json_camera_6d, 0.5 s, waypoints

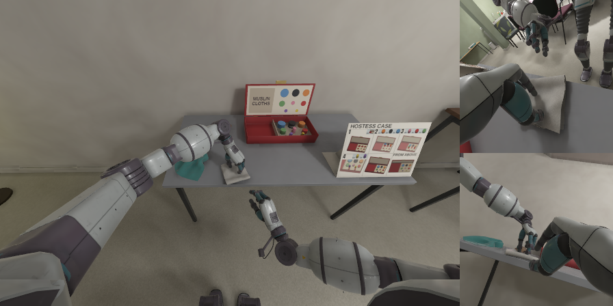R 109 216 744, -44 -26 86, 0 -96 -29, 14, tips 22 34 153, 23 82 155, 9 54 93. L 27 89 876, -1 67 75, -78 -47 42, 24, tips 20 -28 153, 22 -90 155, 9 -54 93. Base. Head 0 48. Camera 732, 0 -67 -74
{"right": {"position": [0.109, 0.216, 0.744], "rotation": [-0.898, 0.124, -0.421, 0.004, -0.957, -0.290], "gripper": 0.014, "thumb": [0.022, 0.034, 0.153], "index": [0.023, 0.082, 0.155], "middle": [0.009, 0.054, 0.093]}, "left": {"position": [0.027, 0.089, 0.876], "rotation": [-0.628, 0.578, -0.521, -0.778, -0.471, 0.415], "gripper": 0.024, "thumb": [0.020, -0.028, 0.153], "index": [0.022, -0.090, 0.155], "middle": [0.009, -0.054, 0.093]}, "base": [0.000, 0.000, 0.000], "head": [0.000, 0.837]}

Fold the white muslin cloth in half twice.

{"right": {"position": [0.109, 0.216, 0.744], "rotation": [-0.899, 0.123, -0.421, 0.004, -0.957, -0.290], "gripper": 0.014, "thumb": [0.021, 0.033, 0.152], "index": [0.023, 0.082, 0.155], "middle": [0.009, 0.054, 0.092]}, "left": {"position": [0.025, 0.088, 0.882], "rotation": [-0.321, 0.702, -0.636, -0.947, -0.238, 0.215], "gripper": 0.026, "thumb": [0.023, -0.026, 0.153], "index": [0.022, -0.089, 0.155], "middle": [0.009, -0.054, 0.093]}, "base": [0.000, 0.000, 0.000], "head": [0.002, 0.836]}
